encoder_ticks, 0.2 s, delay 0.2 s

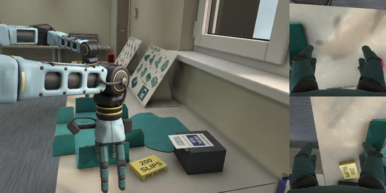R joints 94 57 -102 97 88 -83 -53, 493 -298 57, 0 -7 -100, -5 100 -7, 112, tips 19 -66 131, 19 67 131, -19 66 131, -19 -66 131. L joints 88 59 -95 107 85 -87 -38, 460 265 56, -1 7 -100, -6 100 8, 112, tips 19 66 131, 19 -66 131, -19 -66 131, -19 66 131. Torso joints 550. Base. Camera 447 -764 397, 25 92 -31, 97 -24 6
3121,2701,882,3154,3051,1099,1443,112,19,-66,131,19,67,131,-19,66,131,-19,-66,131,3051,2714,967,3260,3012,1053,1613,112,19,66,131,19,-66,131,-19,-66,131,-19,66,131,550,0,0,2048

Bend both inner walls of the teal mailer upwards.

3072,2677,869,3146,3017,1152,1468,112,19,-66,131,19,66,131,-19,67,131,-19,-66,131,3002,2685,950,3244,2972,1102,1635,112,19,66,131,19,-67,131,-19,-67,131,-19,66,131,550,0,0,2048
